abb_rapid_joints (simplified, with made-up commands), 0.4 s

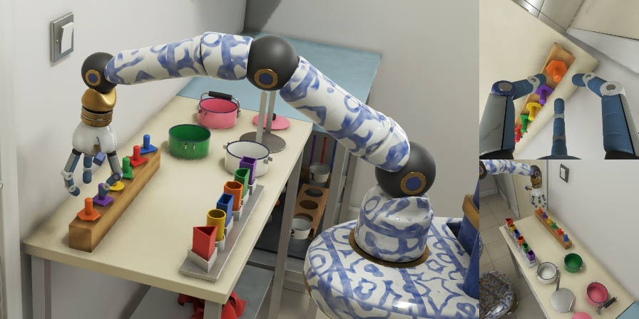R joints 3 50 -23 63 18 65 -2, 652 -163 133, 8 -5 -100, 92 -38 9, 45, tips 0 -30 147, 26 16 146, -26 15 147. Torso joints 509. Base. Camera 612 1194 885, -17 -88 -44, -98 14 10
MoveAbsJ [2.8,50.2,-23.4,62.8,18.2,65.0,-2.2], v10, fine, tool0;
g_MoveTo 45.0;
Set_thumb [0.0,-30.4,146.6];
Set_index [26.4,15.5,146.4];
Set_middle [-26.3,15.4,146.6];
Set_torso [509.1];
Set_base [0.0,0.0,0.0];

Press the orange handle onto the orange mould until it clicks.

MoveAbsJ [3.1,51.2,-22.9,64.0,18.6,62.6,-2.7], v40, fine, tool0;
g_MoveTo 32.1;
Set_thumb [0.0,-24.9,146.5];
Set_index [21.9,13.0,146.4];
Set_middle [-21.8,12.4,146.6];
Set_base [0.0,0.2,0.0];
